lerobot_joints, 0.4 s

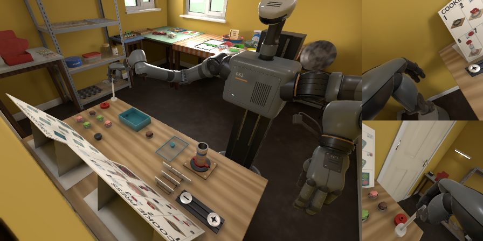R joints -10 54 30 111 12 -80 57, 447 -680 198, 25 -29 -92, 38 -85 37, 1, tips 17 36 123, 24 55 125, 6 53 124, -13 42 57. L joints 121 112 -112 121 -101 61 -132, 501 316 223, 6 1 -100, -98 -21 -6, 60, tips 17 -8 124, 27 -85 124, 6 -84 125, -13 -40 67. Torso joints 573. Base. Camera 893 229 647, -60 -51 -62, -66 75 2
{"right_j1.pos": -9.9, "right_j2.pos": 54.3, "right_j3.pos": 29.8, "right_j4.pos": 110.8, "right_j5.pos": 12.5, "right_j6.pos": -79.7, "right_j7.pos": 57.5, "right_grip.pos": 1, "right_thumb_x.pos": 16.8, "right_thumb_y.pos": 36.5, "right_thumb_z.pos": 123.2, "right_index_x.pos": 24.2, "right_index_y.pos": 55.0, "right_index_z.pos": 124.6, "right_middle_x.pos": 5.6, "right_middle_y.pos": 52.5, "right_middle_z.pos": 123.6, "right_ring_x.pos": -13.5, "right_ring_y.pos": 42.0, "right_ring_z.pos": 56.7, "left_j1.pos": 121.0, "left_j2.pos": 112.2, "left_j3.pos": -111.7, "left_j4.pos": 121.3, "left_j5.pos": -100.7, "left_j6.pos": 61.3, "left_j7.pos": -132.4, "left_grip.pos": 62, "left_thumb_x.pos": 16.8, "left_thumb_y.pos": -8.4, "left_thumb_z.pos": 123.6, "left_index_x.pos": 27.0, "left_index_y.pos": -84.8, "left_index_z.pos": 124.5, "left_middle_x.pos": 5.6, "left_middle_y.pos": -84.4, "left_middle_z.pos": 124.7, "left_ring_x.pos": -13.1, "left_ring_y.pos": -40.4, "left_ring_z.pos": 66.7, "t1.pos": 573.1, "forward.pos": 0.0, "left.pos": 0.0, "turn_left.pos": 0.0}

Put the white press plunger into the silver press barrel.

{"right_j1.pos": -6.7, "right_j2.pos": 59.3, "right_j3.pos": 30.1, "right_j4.pos": 119.7, "right_j5.pos": 24.7, "right_j6.pos": -86.1, "right_j7.pos": 49.0, "right_grip.pos": 0, "right_thumb_x.pos": 17.5, "right_thumb_y.pos": 43.9, "right_thumb_z.pos": 121.0, "right_index_x.pos": 23.3, "right_index_y.pos": 49.7, "right_index_z.pos": 122.8, "right_middle_x.pos": 5.6, "right_middle_y.pos": 50.4, "right_middle_z.pos": 122.3, "right_ring_x.pos": -13.4, "right_ring_y.pos": 42.5, "right_ring_z.pos": 56.7, "left_j1.pos": 121.1, "left_j2.pos": 112.2, "left_j3.pos": -111.6, "left_j4.pos": 121.2, "left_j5.pos": -100.6, "left_j6.pos": 61.5, "left_j7.pos": -132.4, "left_grip.pos": 63, "left_thumb_x.pos": 16.7, "left_thumb_y.pos": -8.5, "left_thumb_z.pos": 123.6, "left_index_x.pos": 27.2, "left_index_y.pos": -84.9, "left_index_z.pos": 124.8, "left_middle_x.pos": 5.6, "left_middle_y.pos": -84.6, "left_middle_z.pos": 124.7, "left_ring_x.pos": -13.2, "left_ring_y.pos": -40.4, "left_ring_z.pos": 66.8, "t1.pos": 571.9, "forward.pos": 0.0, "left.pos": 0.0, "turn_left.pos": 0.0}
